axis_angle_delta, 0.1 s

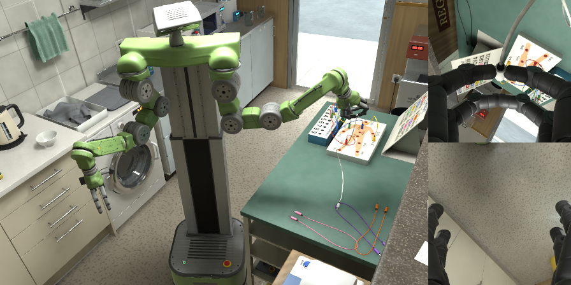R 396 -341 1014, -2 3 -100, 87 48 0, 126, tips 18 -74 147, 18 74 147, -18 74 147, -18 -74 147. L 58 757 1201, -30 49 -82, -19 -87 -45, 6, tips 18 11 131, 18 -11 131, -18 -6 130, -18 5 129. Base. Camera 1537 365 2111, -81 -14 -57, -10 99 -9

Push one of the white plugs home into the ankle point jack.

right position: 0.0 0.0 0.0; rotation: 0.90 -0.43 -0.02 0.1; thumb: 0.0 0.0 0.0; index: 0.0 0.0 0.0; middle: 0.0 0.0 0.0; ring: 0.0 0.0 0.0
left position: 3.7 -0.3 -3.4; rotation: -0.13 -0.99 0.00 5.2; gripper: 0.0; thumb: 0.1 -0.9 -0.5; index: -0.3 1.4 -0.9; middle: 0.0 1.2 -0.7; ring: 0.0 -1.1 -0.7
base: 0.0 0.0 0.0
